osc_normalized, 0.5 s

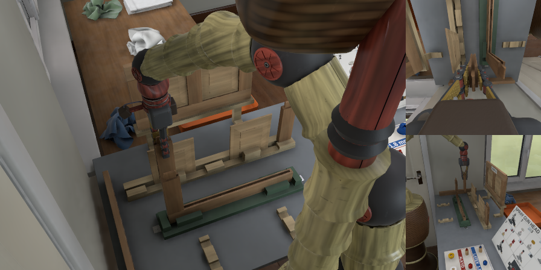R 549 264 1057, 0 1 -100, -100 -7 0, 18. Camera -162 338 1841, 67 -18 -72, -29 -95 -4

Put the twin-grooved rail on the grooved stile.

[-0.157, -0.683, -0.031, 0.000, 0.000, 0.000, 0.98]
